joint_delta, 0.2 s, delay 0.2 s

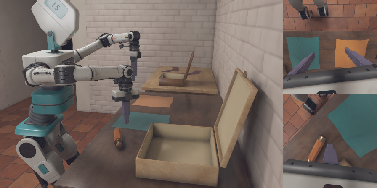R joints 103 44 -103 90 -80 86 -77, 508 -240 916, 0 0 -100, 85 53 0, 0. L joints 119 32 -103 79 -67 97 -134, 513 188 1057, 0 0 -100, 0 100 0, 128. Torso joints 321. Base. Camera 666 -1469 1416, -6 96 -28, 100 7 0

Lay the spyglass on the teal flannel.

R523625493566488519647546 L499500500499500500499500 B500500500
